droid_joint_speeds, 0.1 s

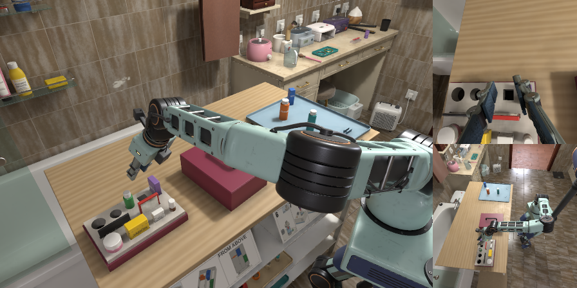R joints -70 66 -79 95 -100 -47 -24, 662 202 153, 54 -2 -84, -5 -100 -1, 33. Torso joints 381. Base. Camera 126 610 706, 44 -67 -60, -85 -53 -3

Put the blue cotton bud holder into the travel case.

[0.12, -0.13, -0.11, 0.43, 0.23, -0.02, -0.53, 0.77, 0.002, 0.000, 0.000, 0.00]
